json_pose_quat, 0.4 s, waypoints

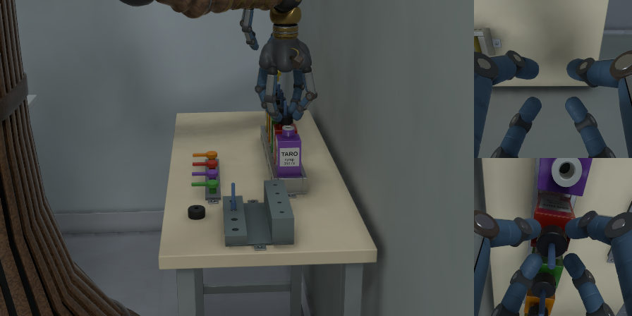R 637 -42 166, 0 0 -100, -81 59 0, 44, tips 0 -32 179, 32 0 178, 0 32 179, -32 0 179. L 618 413 247, -1 0 -100, -70 71 0, 50, tips 0 35 178, 35 0 178, 0 -35 178, -35 1 178. Base. Camera 458 -1734 656, 3 94 -34, 100 -4 -1
{"right": {"position": [0.637, -0.042, 0.166], "rotation": [0.001, 0.455, -0.891, 0.001], "gripper": 0.044, "thumb": [0.000, -0.032, 0.179], "index": [0.032, 0.000, 0.178], "middle": [0.000, 0.032, 0.179], "ring": [-0.032, 0.000, 0.179]}, "left": {"position": [0.618, 0.413, 0.247], "rotation": [0.003, 0.381, -0.925, 0.000], "gripper": 0.050, "thumb": [0.000, 0.035, 0.178], "index": [0.035, 0.000, 0.178], "middle": [0.000, -0.035, 0.178], "ring": [-0.035, 0.001, 0.178]}, "base": [0.000, 0.000, 0.000]}

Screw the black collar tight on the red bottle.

{"right": {"position": [0.636, -0.043, 0.157], "rotation": [0.000, 0.750, -0.661, 0.000], "index": [0.031, 0.000, 0.178]}, "left": {"position": [0.619, 0.412, 0.247], "thumb": [0.000, 0.035, 0.179], "index": [0.036, 0.000, 0.178], "ring": [-0.035, 0.000, 0.178]}}
